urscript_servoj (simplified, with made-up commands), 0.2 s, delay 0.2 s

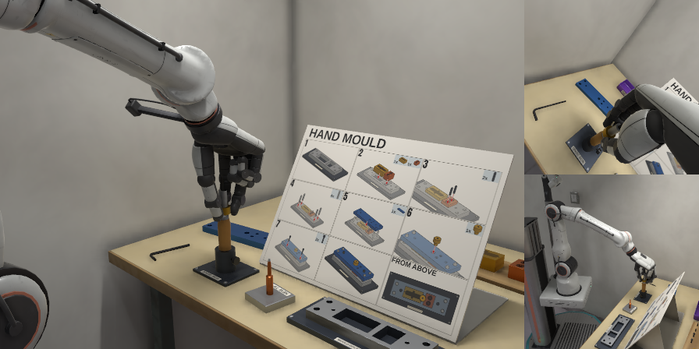R joints 11 -10 124 -2 34 -19, 556 -59 136, 0 -1 -100, 100 -8 0, 18, tips 21 47 176, 33 86 178, 8 86 178, -14 61 79, -31 59 72. Torso joints 321. Base. Camera -320 -501 466, 89 37 -26, 37 -93 -2
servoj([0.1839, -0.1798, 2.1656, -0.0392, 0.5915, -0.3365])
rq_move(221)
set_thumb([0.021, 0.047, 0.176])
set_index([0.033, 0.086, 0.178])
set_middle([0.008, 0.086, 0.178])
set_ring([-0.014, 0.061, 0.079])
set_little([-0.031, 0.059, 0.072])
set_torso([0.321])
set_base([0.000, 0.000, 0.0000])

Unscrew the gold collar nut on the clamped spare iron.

servoj([0.2965, -0.1144, 2.1000, 0.3474, 0.7678, -1.1141])
rq_move(249)
set_thumb([0.021, 0.061, 0.172])
set_index([0.032, 0.080, 0.176])
set_middle([0.008, 0.078, 0.175])
set_ring([-0.015, 0.061, 0.079])
set_little([-0.030, 0.059, 0.073])
set_base([0.000, 0.000, -0.0001])
